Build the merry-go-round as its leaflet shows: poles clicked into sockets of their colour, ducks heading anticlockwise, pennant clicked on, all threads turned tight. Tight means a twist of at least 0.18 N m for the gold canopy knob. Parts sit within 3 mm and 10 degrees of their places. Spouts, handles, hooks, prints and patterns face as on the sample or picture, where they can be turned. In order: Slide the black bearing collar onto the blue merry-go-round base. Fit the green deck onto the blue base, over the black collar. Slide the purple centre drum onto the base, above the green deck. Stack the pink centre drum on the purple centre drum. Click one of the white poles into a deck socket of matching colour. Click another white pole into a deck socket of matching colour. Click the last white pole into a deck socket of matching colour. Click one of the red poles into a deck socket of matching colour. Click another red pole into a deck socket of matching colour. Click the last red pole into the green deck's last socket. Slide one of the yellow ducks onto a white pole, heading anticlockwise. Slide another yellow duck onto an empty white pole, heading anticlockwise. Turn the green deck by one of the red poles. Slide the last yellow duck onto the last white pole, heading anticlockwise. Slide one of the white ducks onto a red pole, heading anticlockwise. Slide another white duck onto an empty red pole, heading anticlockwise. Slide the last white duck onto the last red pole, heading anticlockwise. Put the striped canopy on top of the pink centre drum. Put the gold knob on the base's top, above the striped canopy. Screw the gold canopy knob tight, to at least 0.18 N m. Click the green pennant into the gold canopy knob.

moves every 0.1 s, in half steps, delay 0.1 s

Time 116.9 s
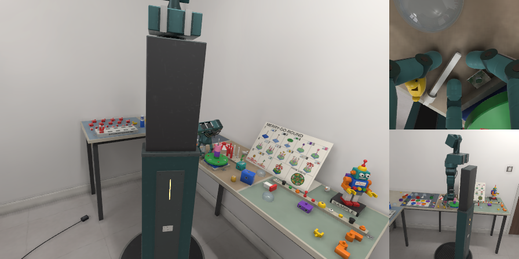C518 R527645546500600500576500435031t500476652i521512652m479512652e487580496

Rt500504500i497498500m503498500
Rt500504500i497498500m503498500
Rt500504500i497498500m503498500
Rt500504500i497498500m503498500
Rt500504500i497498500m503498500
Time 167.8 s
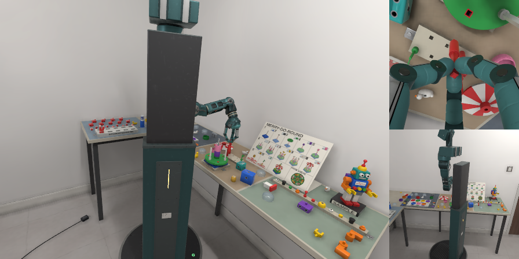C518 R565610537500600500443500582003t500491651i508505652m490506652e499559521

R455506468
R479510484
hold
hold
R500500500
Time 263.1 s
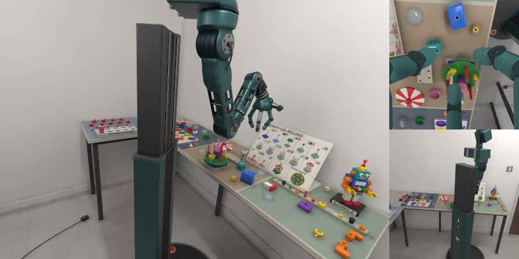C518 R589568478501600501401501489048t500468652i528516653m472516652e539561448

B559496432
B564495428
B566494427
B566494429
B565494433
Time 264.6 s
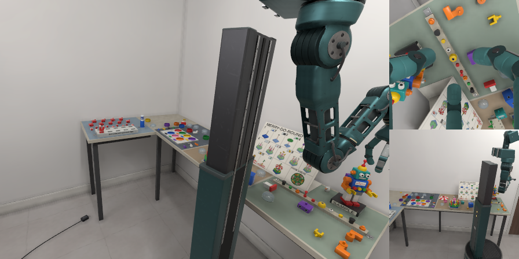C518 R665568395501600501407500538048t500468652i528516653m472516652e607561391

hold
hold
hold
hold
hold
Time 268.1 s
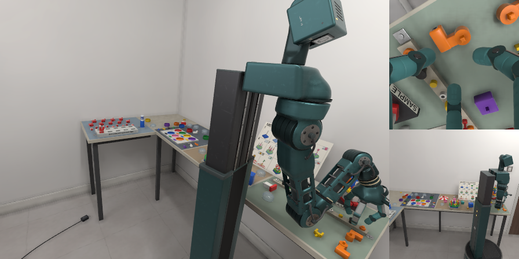C518 R665625395501600502408500538048t500468652i528516653m472516652e608619391

hold
hold
hold
Rt500501500i499499499m501499500
Rt500504502i497498500m503498501
Rt500506500
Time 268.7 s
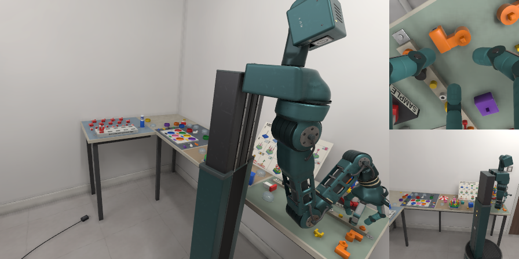C518 R665625395501600501408500538046t500469653i527516652m473516652e607618390

Rt500513495m502499500
Rt500513495
Rt500512495
Rt500512494
Rt500512493
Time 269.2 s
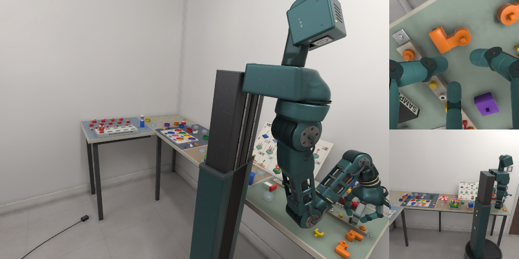C518 R665625395501600501408500538032t500485648i525514653m475515652e607618390

Rt500511493
Rt500510493
Rt500509494
Rt500508495
Rt500507496
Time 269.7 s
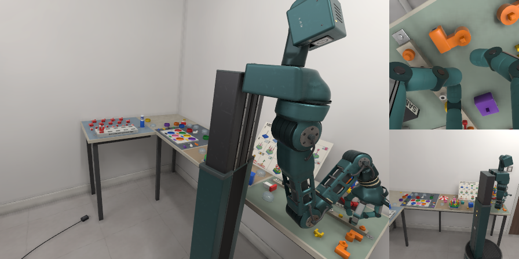C518 R665625395501600501408500538024t500503636i525514653m475515652e607618390

R503498500500498500500t500507496
R517490505500492500500t500508491
R539480513500486500500t500508494
R562464523500478500500t500507494
R580450531500474500500t500507493
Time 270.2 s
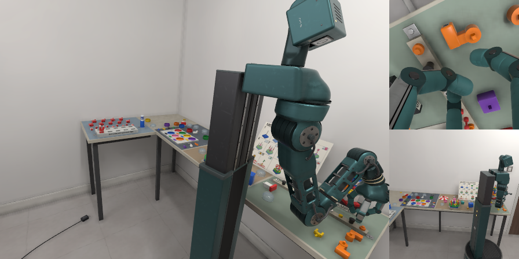C518 R671622397501600501405500531031t500514628i525514653m475515652e612617391

R590436537499478499500t500507493
R592428541500482497500t500507493
R586420544501488499500t500506493
R575416545501490499500t500506492
R547420555500488497500t500505493
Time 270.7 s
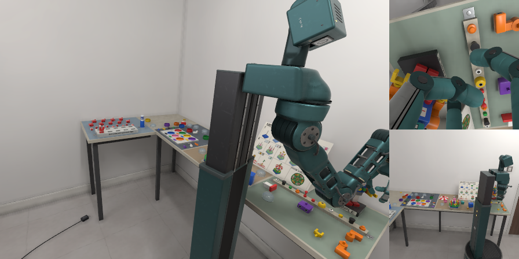C518 R694603407500600501401500514038t500524618i525514653m475515652e635599398

R517432568500484497500t500504494
R488450589500480497500t500503495
R471466605499476499500
R472474616499480499500t500501496
R482476617
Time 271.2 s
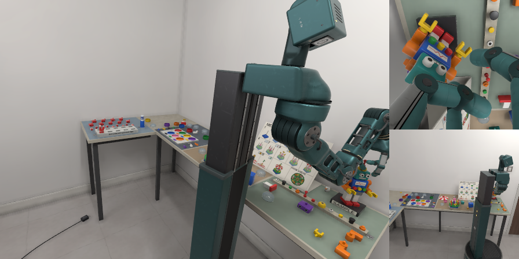C518 R694588434502600500400502495042t500530609i525514653m475515652e641584416

R499478603501514499500
R516476584501538499500
R523480555501554499500
R526484531501558499500
R524490516500548500500t500500499
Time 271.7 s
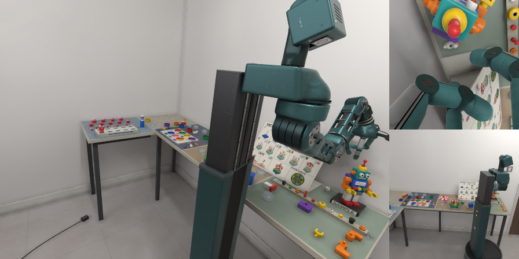C518 R697583453502600500403502524042t500530607i525514653m475515652e640572429

R518494510500532500500
R509498505500516497500t500499500
Rt500500501
R500500500500500500500
hold
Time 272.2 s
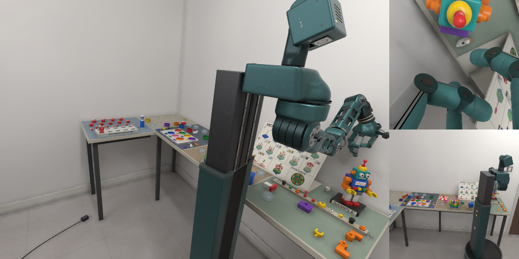C518 R700581455503600499410503543042t500529607i525514653m475515652e641565432

Rt500500499
R501502501
R502510510504496496500
R507520519506492490500t500500501
R508528524509490490500t500500501
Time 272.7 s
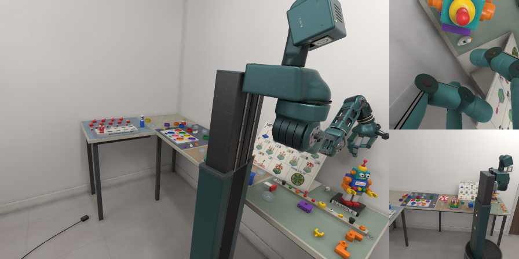C518 R701583457505600501409504542042t500530606i525514653m475515652e641565432

R509528526509488490500
R507530528511486491500
R506532527511486494500t500500499
R504532525513486498500
R502532525514484499500
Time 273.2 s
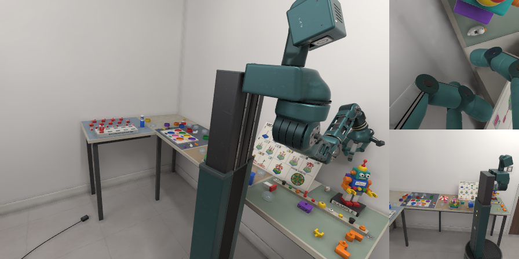C518 R703591464512599511405508531042t500530606i525514653m475515652e638574431

R499532526513482501500t500500501
R496534523511482502500t500500501
R494534519510482504500
R493532517510480506500
R491532516510480506500t500500499
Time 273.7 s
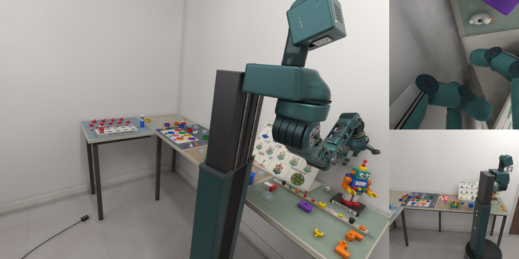C518 R702600471506597523401503515042t500530607i525514653m475515652e636580428

R489532512509480505500
R488532511509478505500
R486532509507478504500
R486532509507478504500t500500501
R486532509506478502500
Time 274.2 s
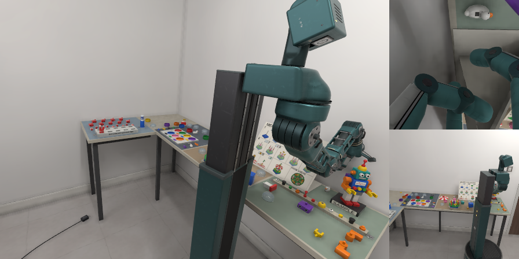C518 R699609475496595531400497495042t500530606i525514653m475515652e636585424

R489532509506478500500
R491532508505476497500t500500499
R493532507504478493500
R493530507502478491500
R493530507502478489500t500500501
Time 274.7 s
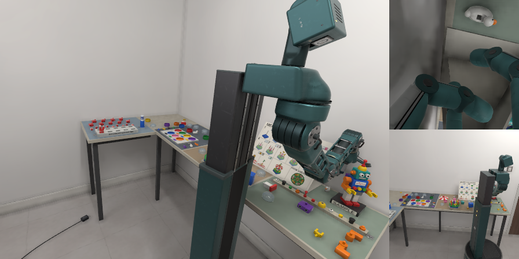C518 R696619477492594533404502471042t500530606i525514653m475515652e633591420

R496530507501480487500
R499532504499484486500
R499536501496486486500
R500540497494490489500t500500499
R502540494488494492500
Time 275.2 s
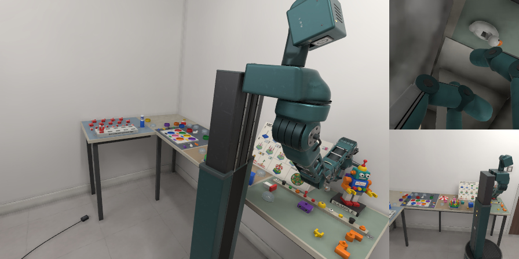C518 R696627478498595531410511458042t500530607i525514653m475515652e630595418

R504534493484500497500
R504528493484504500500
R502516494t500500501
hold
hold
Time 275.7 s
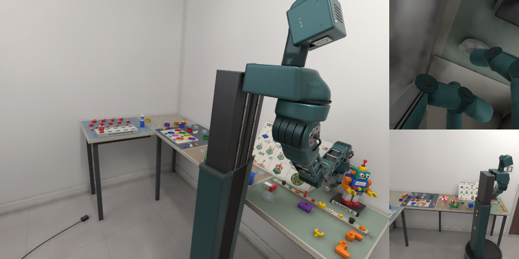C518 R697634476500598520410509457042t500530607i525514653m475515652e629596420

R499498499t500500499
hold
Rt500499500
R500508497496502502500t500500501
R498514493490506502500
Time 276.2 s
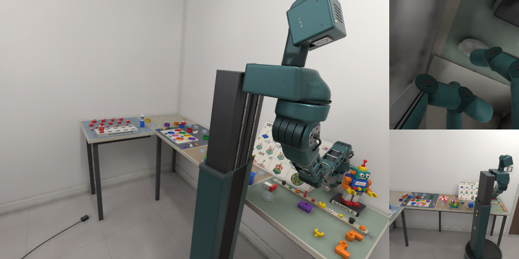C518 R696635476499598519410508457042t500529606i525514653m475515652e628595420

R499516492489506503500
R499518492488506505500
R501520493489506503500
R501518493490506505500t500500499
R499518492492506503500
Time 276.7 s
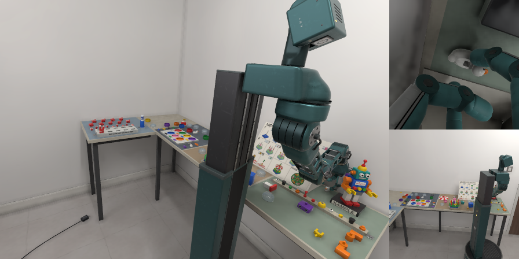C518 R696640474497599510408501462042t500530607i525514653m475515652e629593422

R498516493493504502500
R497516495496504502500
R498514496497502503500
R498510496
hold
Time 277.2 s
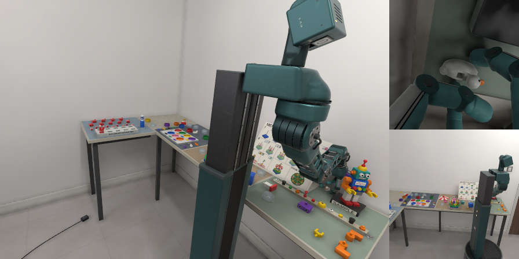C518 R696644472494600505406496465042t500530606i525514653m475515652e630592423

hold
Ri497498500m504498501
Ri496498501
hold
Ri496498501m504498500
Ri496498501m505497500
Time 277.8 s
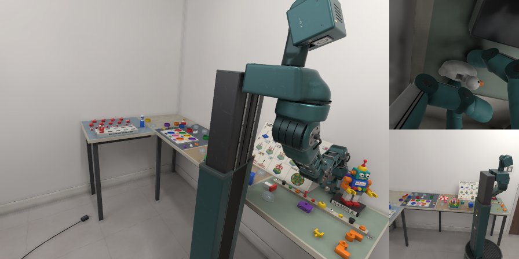C518 R696644472494600505406497465037t500530606i522513653m478513653e630592423

Ri496498500m505497499
Ri495497500m505497499
Ri494496498m504498499
Ri492496497m506497499
Ri492495496
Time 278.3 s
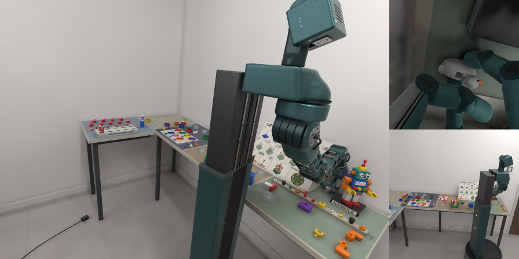C518 R696644472494600505406497465031t500530606i518511654m482510653e630592423

Rm507496498
Ri492495496m508495496
R500500500
R502490504501500499500
R503480508504498496500
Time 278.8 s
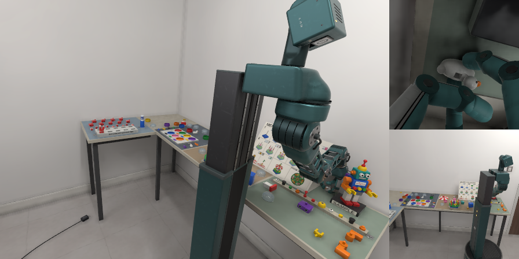C518 R696644472494600505406496465029t500530606i517510653m483510653e630592423

R505476510507496495500
R501478508510494495500
R499478507511494497500
R499480507511494497500
R500482506511494497500
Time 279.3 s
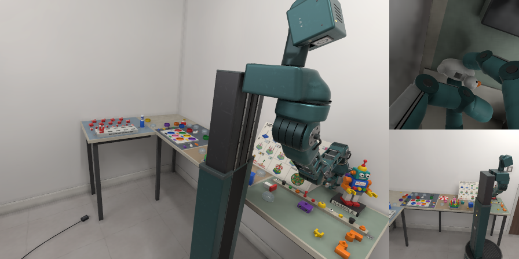C518 R696638474498599512408503461029t500530606i517510653m483510653e629594422

R499482507511494497500
R499480507511494497500
R499480507511494497500
R499482507511496499500
R498484506510496501500
